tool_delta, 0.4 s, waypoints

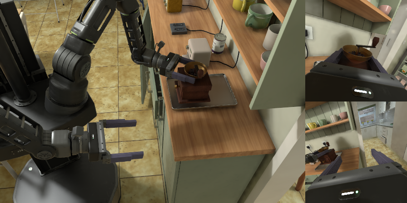R -51 688 475, 96 18 21, 21 0 -98, 110. L 183 746 847, 91 3 -42, -42 0 -91, 90. Camera 1692, 0 74 68, 100 0 0

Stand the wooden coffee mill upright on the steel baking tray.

R493465543509505498500 L493495487502501500490
